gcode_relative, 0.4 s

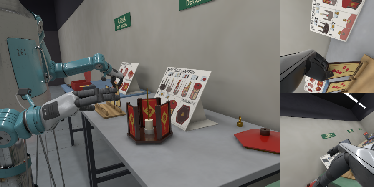R 380 -224 265, 78 61 -13, 60 -68 43, 96, tips 15 -12 123, 21 106 124, 4 106 125. L 355 592 174, -15 55 -82, -92 -38 -9, 1, tips 16 -38 124, 21 -54 125, 5 -54 126. Base. Camera 465 -773 385, 2 98 -19, 100 -4 -7

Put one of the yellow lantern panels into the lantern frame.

T2 G91 G1 X12.7 Y-4.6 Z8.0 A0.2 B0.0 C-0.3 S0.2
